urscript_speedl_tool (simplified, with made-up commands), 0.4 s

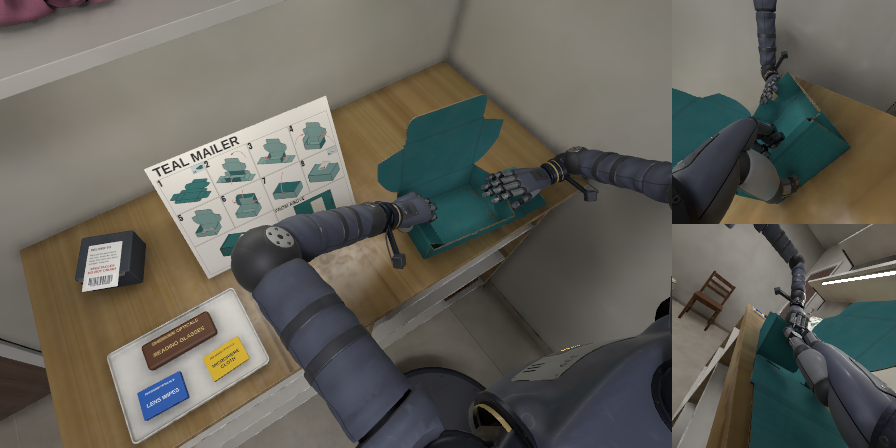R 441 873 562, -58 79 -21, -74 -62 -28, 29, tips 55 104 75, 27 142 97, 4 154 102, -18 145 98, -39 126 82. L 193 827 482, 16 94 30, -90 27 -35, 41, tips 16 -24 124, 22 -80 126, 4 -79 127, -13 -74 122, -28 -69 109. Base. Camera 870, -1 86 50, 100 1 0

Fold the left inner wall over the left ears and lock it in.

right: speedl(in_tool([0.000, 0.000, 0.000, 0.00, 0.00, 0.00]), a=5)
right: rq_move(181)
right: set_thumb([0.000, 0.000, 0.000])
right: set_index([0.000, 0.000, 0.000])
right: set_middle([0.000, 0.000, 0.000])
right: set_ring([0.000, 0.000, 0.000])
right: set_little([0.001, -0.004, 0.004])
left: speedl(in_tool([0.000, -0.001, -0.008, 0.17, 0.02, 0.01]), a=5)
left: rq_move(188)
left: set_thumb([0.000, 0.000, 0.000])
left: set_index([0.000, 0.000, 0.000])
left: set_middle([0.000, 0.000, 0.000])
left: set_ring([0.000, 0.000, 0.000])
left: set_little([0.000, 0.000, 0.000])
set_base([0.000, 0.000, 0.000])
